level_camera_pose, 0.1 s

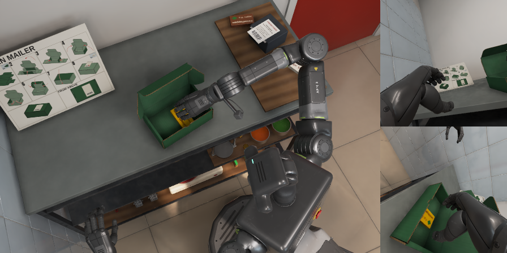R -42 1203 614, -27 88 39, -82 -1 -57, 75, tips 15 2 124, 21 91 125, 5 92 126, -13 92 121, -27 93 108. L -317 1202 225, -7 49 87, 42 81 -42, 60, tips 15 -10 125, 21 -84 125, 4 -84 125, -12 -85 121, -28 -87 109. Base. Camera 2191, -4 91 41, 100 4 0
R490801403473588539418499443075t500500500i500500500m500500500r500500500l500500500 L421801306493549587542581458060t500500500i500500500m500500500r500500500l500500500 B500500500

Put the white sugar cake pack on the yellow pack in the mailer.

R502798403474588539418500443074t500499500 L421800306492549587542581458059
